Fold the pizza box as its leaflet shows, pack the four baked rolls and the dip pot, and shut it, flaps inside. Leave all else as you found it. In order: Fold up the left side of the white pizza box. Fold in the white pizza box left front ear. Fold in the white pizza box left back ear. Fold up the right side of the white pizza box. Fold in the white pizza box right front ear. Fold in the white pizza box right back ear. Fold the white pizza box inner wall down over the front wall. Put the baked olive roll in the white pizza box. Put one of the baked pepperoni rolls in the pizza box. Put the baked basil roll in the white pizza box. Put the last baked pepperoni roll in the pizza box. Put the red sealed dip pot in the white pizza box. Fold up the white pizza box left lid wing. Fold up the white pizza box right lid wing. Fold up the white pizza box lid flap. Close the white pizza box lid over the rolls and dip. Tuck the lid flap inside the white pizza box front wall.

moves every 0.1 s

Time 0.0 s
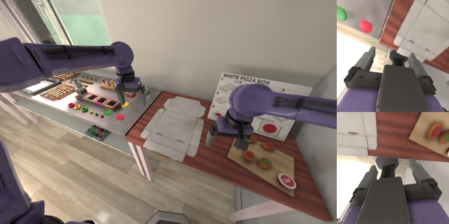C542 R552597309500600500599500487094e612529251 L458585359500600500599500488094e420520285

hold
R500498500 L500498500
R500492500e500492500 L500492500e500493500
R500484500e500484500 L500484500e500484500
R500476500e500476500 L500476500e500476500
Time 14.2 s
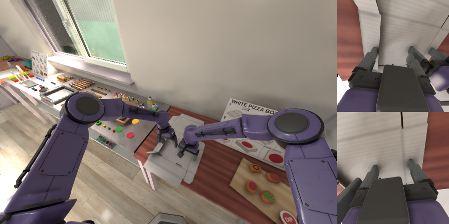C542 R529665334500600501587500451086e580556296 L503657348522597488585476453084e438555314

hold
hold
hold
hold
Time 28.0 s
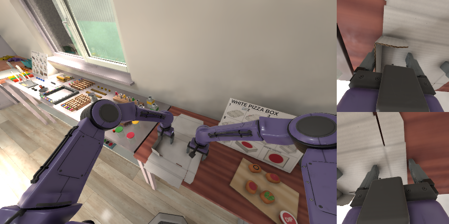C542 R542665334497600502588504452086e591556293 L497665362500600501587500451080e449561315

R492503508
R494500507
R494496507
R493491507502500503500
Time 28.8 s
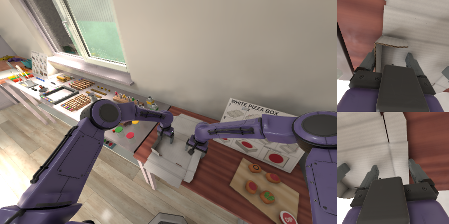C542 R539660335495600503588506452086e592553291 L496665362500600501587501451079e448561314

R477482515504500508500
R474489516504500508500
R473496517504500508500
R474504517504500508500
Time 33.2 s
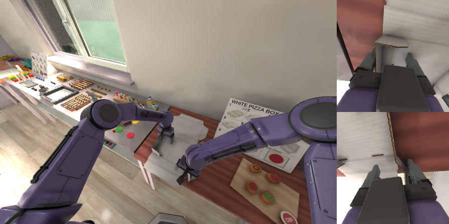C542 R521661305488599508587514453080e580542291 L497665362500600500587500451080e449561314

R476506497e479506508
R476504512500500501486e484509508
R481503522499500501500
R490503527498500499481
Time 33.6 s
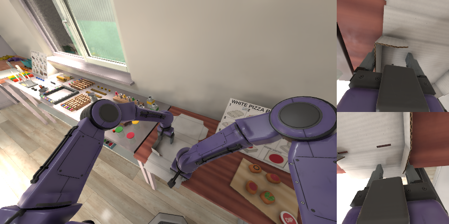C542 R512663306487599508587515453061e573545293 L497665361500600500587500451080e449561314

R501503532497500496500
R507503533496500493488
R513504531496500492500e501516506
R516503526496499492500
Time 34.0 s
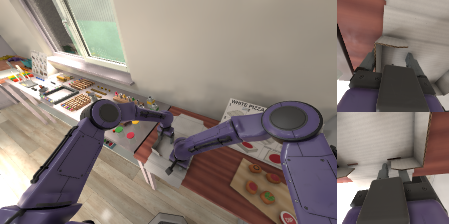C542 R512664316493600504588508452030e573550296 L497665361500600500587500451080e449561314

R519503520496499494500
R521502514497500496500
R521502507498500497500
R518501504
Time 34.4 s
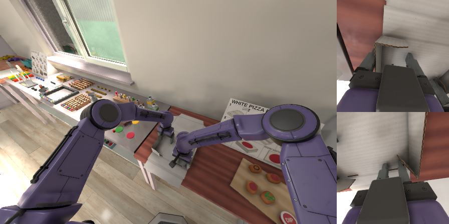C542 R520664322501600499588499452030e575552296 L497665361500600500587500451080e449561314

R510499506
R505496514
R508489526e509503499
R515482535501500501500e517501496
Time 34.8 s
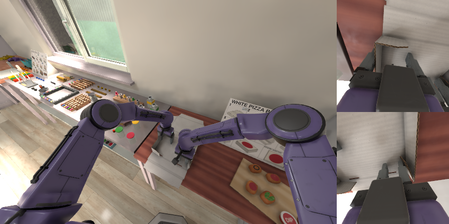C542 R523662326501600499588498453030e577552296 L497665361500600500587500451080e449561314

R521474535502500503500e525497492
R523471530503500505511
R528475526504500504500
R534484528505500502524
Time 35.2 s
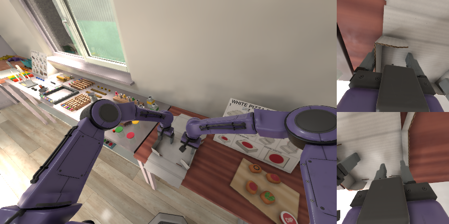C542 R531652336497600503588504453041e587550292 L497665361500600500587500451080e449561314

R541494535508500499500e521500491
R544502541510500497517e516505495
R541512545511500495500e508512501
R535522543510500495507
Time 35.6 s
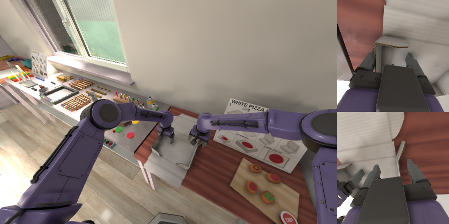C542 R545651349499599514588507454077e593552290 L497665361500600500587500451080e449561314

R522530535509500498500
R510533526507499502496
R495526519505499505500
R486517518502499506494
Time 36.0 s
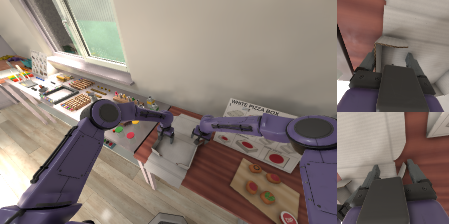C542 R551661360499597523589512455080e592559292 L497665361500600500587500451080e449561314

R477508516497500506500
R473505512492500506484
R473504503488500506500e487522509
R475504493486500505482
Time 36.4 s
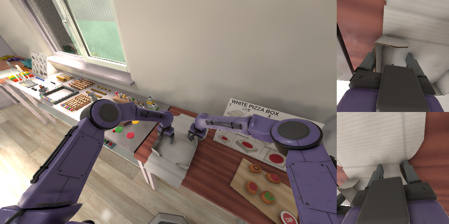C542 R542663363492598516588515454058e587566296 L497665361500600500587500451080e449561314

R477504484488500500500
R478504479490500495490
R484504476493500492500
R491503476495500492500
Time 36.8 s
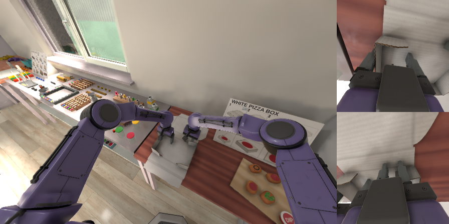C542 R534664356495600503588506453030e581567298 L497665361500600500587500451080e449561314

R499502478497500494500
R504502481e504492498
R505502489498500499500
R504502496
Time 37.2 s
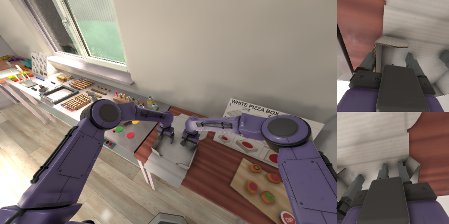C542 R534664349501600501588500453030e581563297 L497665361500600500587500451080e449561314

R502502501499500500500
hold
hold
R506501517503500499500
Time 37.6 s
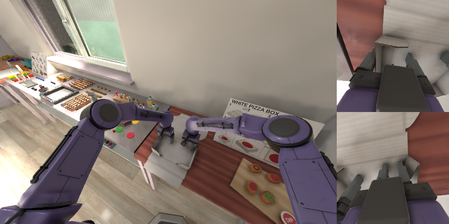C542 R534664348501600500588499453030e582563297 L497665361500600500587500451080e449561314

R511500532506500498503
R517500543510500497500
R520499541512500497500e500505501
R526499530513500498500e508497498
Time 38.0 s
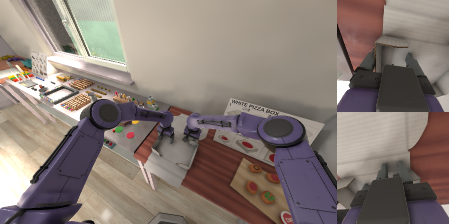C542 R539663360504599510588501453033e580564298 L497665361500600500587500451080e449561314

R531498515511499499514e518491494
R534500496e526486489
R532502483501500501514e530489487
R519505476494500504500
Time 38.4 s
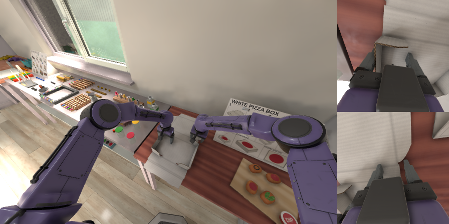C542 R550662361505598520588505454061e588561295 L497665361500600500587500451080e449561314

R504505476489500506500
R492503476486500507500
R486502477487500506497
R483499480492500505500
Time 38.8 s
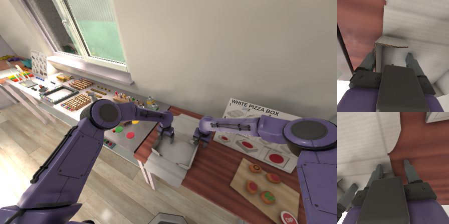C542 R549663351497600506588505453058e593561293 L497665361500600500587500451080e449561314

R482497485496500503487
R486496488498500500500
R490499489498500497482e493495502
R495501492497500495500
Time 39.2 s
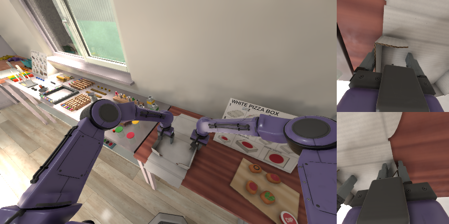C542 R544662346496600503588504453027e591559293 L497665361500600500587500450080e449561314

R497502494497500496473 L500513500
R498502496
R497502498
hold
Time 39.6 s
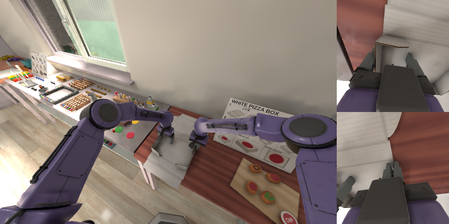C542 R544662344500600500587500451009e590558293 L497665361500600500587500450080e449560314

hold
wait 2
R494502499
R491501499500497500510
R487501498500497500508
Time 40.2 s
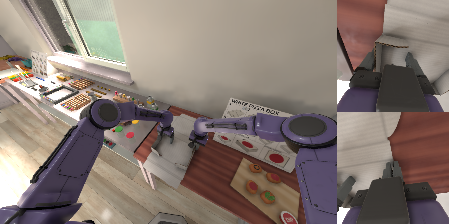C542 R542662343500600500587500450019e588558294 L496665361500600500586500450080e448560314

R487499498500497500516
R485496495
R486492491500499500519
R489486486
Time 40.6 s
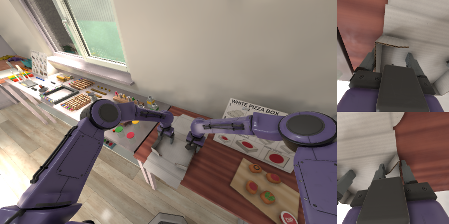C542 R539660342500600500588500452046e587556294 L497665361500600500586500450080e449561314

R491481483e504483493
R491478480499499500500e505481491
R488479478499496500500e503481491
R479482476500487499500e495482494
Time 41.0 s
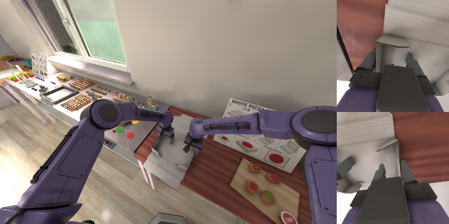C542 R534652333500600501589500454046e588549291 L497665361500600500586500450080e449561314

R469486475501475498500e489487499
R460489473503461497500e481491503
R455492471503452496494e477496506
R454496467503447495500e473498507
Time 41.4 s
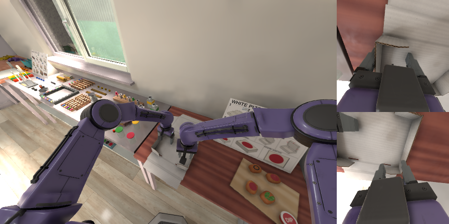C542 R523648324503600504599498486046e582545291 L497665361500600500586500450080e449561314

R457500465503448494500e471501508
R466505468502454494500e472503507
R473508472502461494500e474505506
R478509476501465494500e476507506
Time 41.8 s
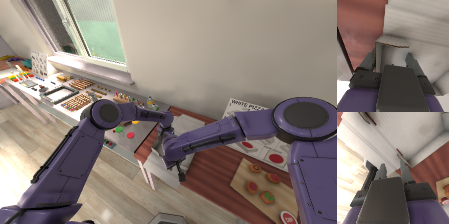C542 R508648311506599511588490546040e572546294 L497665361500600500586500450080e449561314

R478510476502466494494e474506505
R477514472502466492500e466507505
R475519467504467491496e456508503
R478525469505477492500e451510501
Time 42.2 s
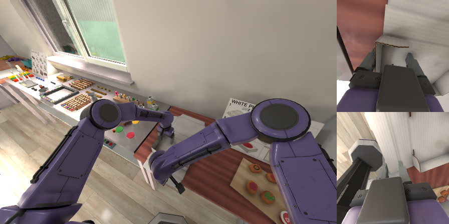C542 R499652299510598518555479581030e560548296 L497665361500600500586500450080e449561314

R483529474506489494500e453512499
R490529482505498496500e463518500
R493526488505500498500e476524503
R496518494
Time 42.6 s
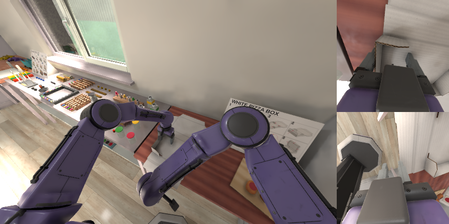C542 R494662291515595526545470584030e546554296 L497665361500600500586500450080e449561314

hold
hold
hold
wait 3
R502500502
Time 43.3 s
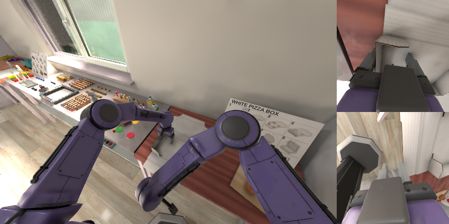C542 R493664290514595527545469584030e545557296 L497665361500600500586500450080e449561314

hold
hold
hold
R497501503500502500500e499505501
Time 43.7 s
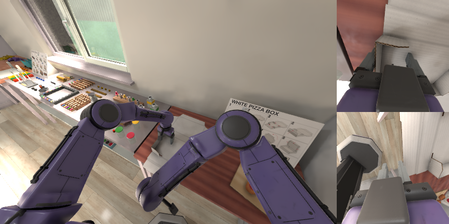C542 R493664290514595527545469584030e545556296 L497665361500600500586500450080e449561314

R494501504499504500500e499509502 L501513500501498503497
R493503504e499513503
R496507505500502499500e501514504
R500516506501501499500e501523505
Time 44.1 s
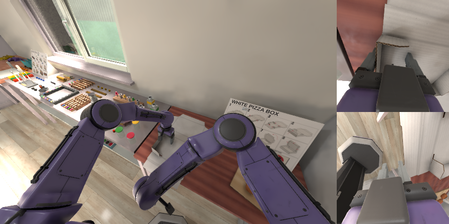C542 R491665290516595527548469582030e545560297 L497665361500600500587500450077e449561314

R504524508502501499500e504530506
R506524511502500499500e507532506
R507517512503500499500e510527505
R506505511503500499500e509518503
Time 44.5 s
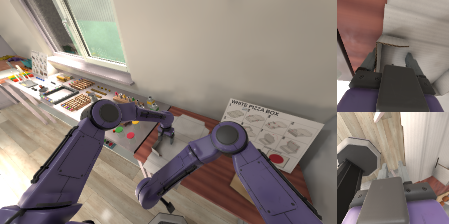C542 R493673293518594530548465581030e547571299 L497665361500600500587500450077e449561314

R505495508503500499500e508506502
R503482507e508493501
R503474507501500499500e507483500
R504470510502500499500e507478499
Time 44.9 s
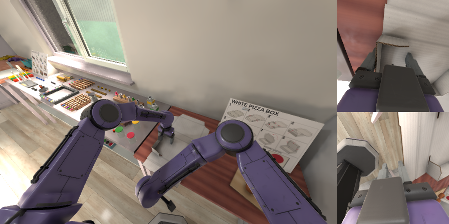C542 R493667295519593532548463580030e550570300 L497665361501600500587500450077e449561314

R506470512502500498500e509478499
R507471515502500498500e512479499
R509472517502499498505e512480498
R510473520503499499500e515480498
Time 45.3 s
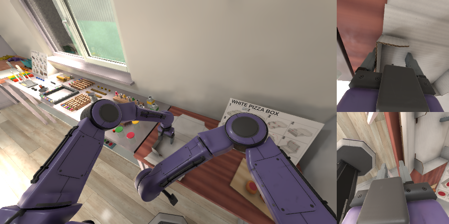C542 R496655299521592534547460579035e554563300 L497665361501600500587500450077e449561314

R512475523502499499505e518482498
R514478527501500499500e521486498
R517482530501500499507e523490498
R518488532e525496499
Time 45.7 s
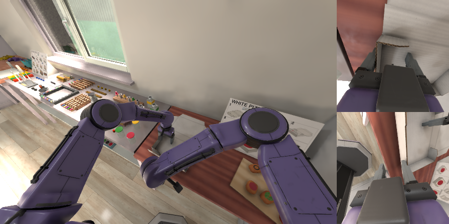C542 R500648306522591536546458578047e561557299 L497665361501600500587500450077e449561314

R519493534500500500504e525499499
R519500533e522504500
R518506531e519509501
R516512527
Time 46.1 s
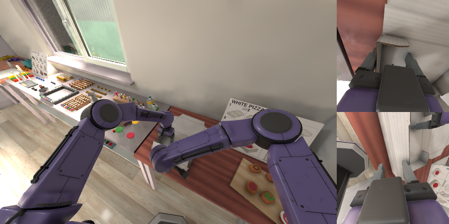C542 R507648318521591536546458578050e570559299 L497665361501600500587500451077e449561314

R514516524
R511519519
R507521514
R505521510
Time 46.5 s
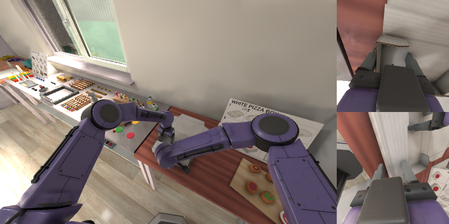C542 R510653323521591536546458578050e572563299 L497666361501600500587500451077e449561314

R504519507
R503512505e500509501
R502504504e502503500
R501496502e502498499
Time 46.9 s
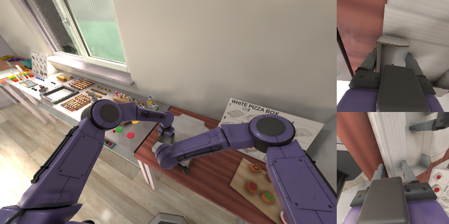C542 R511655324522590537546457578051e572564300 L498665361501600500587500451077e450561314

R500490500e501494499
R499491500
R500498501
R502509504
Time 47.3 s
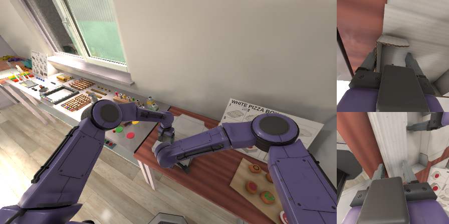C542 R510652323522591537546458578051e572563299 L497666361501600500587500451077e449561314

R503517506
R502521505
R501521503
R501519502
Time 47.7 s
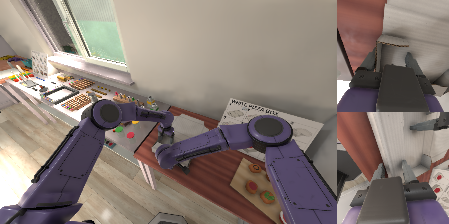C542 R511657324522590537546457578051e571566300 L497666361501600500587500451077e449561314

R501518501496500502497e503514501
R500515501492500504500e511515500
R499510499487500507492
R499507498483500510500
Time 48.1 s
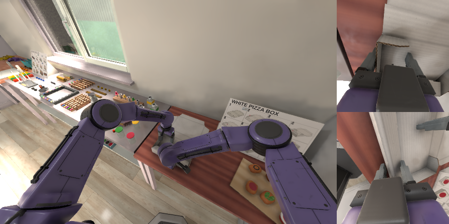C542 R510661324517594528547467581041e574569300 L497665361501600500587499451077e449561314

R498505497480500512493
R498504497478501513500e525519495
R498503496477501514496
R497504496476500514500
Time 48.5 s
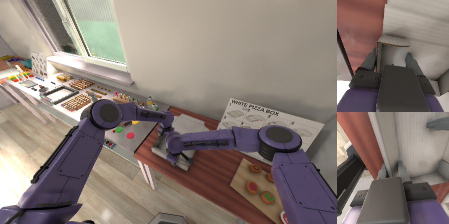C542 R510661323502600503551496586031e583575298 L497665361501600500587499451077e449561314

R497505496477500514500 L498512500
R497505496483500510500 L497509501502501504500
R498504497491500505492 L496504501501502504503
R498503497 L494493502
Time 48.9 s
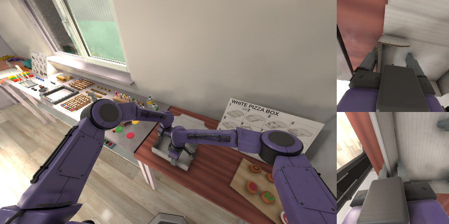C542 R509661321492599487550515585026e586579297 L497665361500600501587501451080e449560313

R497503495498501501490 L494480502501502503500
R497505495497501502500 L495464503
R497507495495501503490 L496457499e489472493
R498508495495500503490 L494467487498500501500
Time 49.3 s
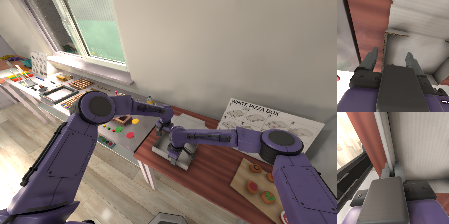C542 R509661321492599487550515585015e586579296 L495655361498600502586503450080e447552311

R498509496494500503493 L489483471496500501460
R498510496494500503493 L481496451493500502460
R498510496494500504493 L477500440492500502460
Re503514498 L482501453494500502460
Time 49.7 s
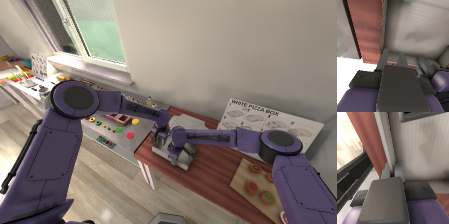C542 R509661321492599486550516585014e585579297 L488650343496600495586501449013e441542308

L491501477496500501500
hold
hold
hold
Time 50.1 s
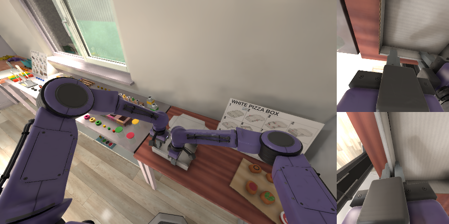C542 R509661321492599486550516585014e586580297 L487650340495600493586501449000e439540306

hold
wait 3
L500501501
hold
hold
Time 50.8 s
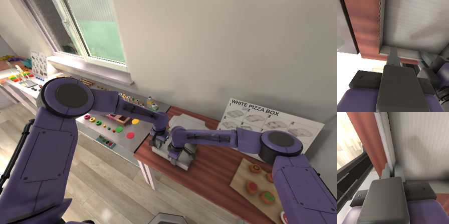C542 R509661321492599487550516585014e586580297 L487650340495600493586501449000e440540307

hold
R498510495488500507500 L498502495499500500500
R497510494483500510500 L496503489
R497510493479500512500 L496505490498500501500e495499499
R497510493480501511492 L498506496
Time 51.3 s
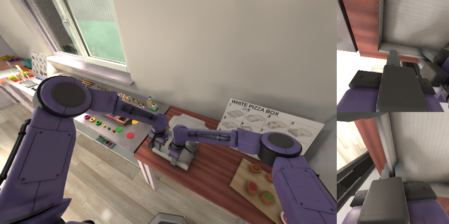C542 R509661321487597478549526583018e586582297 L486650336495600492586500449000e439539306

R497510493484501509491 L500505501499500500500
R497510494488501507491 L501503502
R497510494490500505490
R497510494491500505490
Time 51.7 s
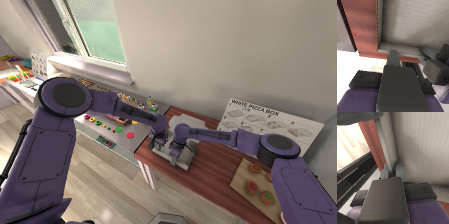C542 R508661321483595472548532582020e587583296 L486651336495599491586500449000e438540307

hold
hold
hold
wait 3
L500505502
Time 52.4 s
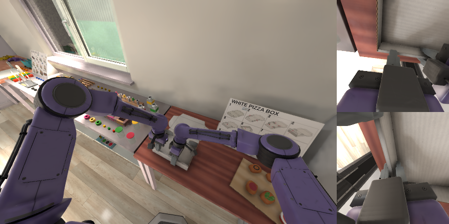C542 R508661321483595472548533581020e586583296 L486651336495599491586500449000e438540306

L500508502
L499512502
L500514502
L499516502
